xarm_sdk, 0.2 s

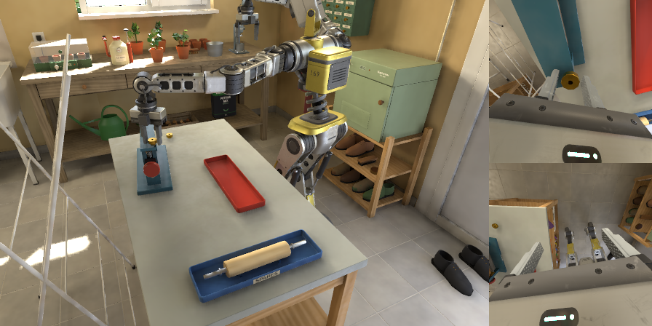R 436 31 412, 0 0 -100, 0 -100 0, 110. L 90 765 196, 0 0 -100, -77 -63 0, 42. Base. Camera -916 1178 720, 66 -55 -51, -64 -77 0
right.set_servo_cartesian([436.1, 31.1, 412.1, -180.0, -0.1, -0.1])
right.set_gripper_position(850)
left.set_servo_cartesian([90.4, 764.5, 196.0, -179.8, -0.2, -50.8])
left.set_gripper_position(326)
base.move(0.0, 0.0, 0.0)

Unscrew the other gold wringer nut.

right.set_servo_cartesian([436.2, 31.4, 412.4, -180.0, -0.1, -0.1])
left.set_servo_cartesian([90.2, 764.5, 196.1, -179.8, -0.2, -78.3])
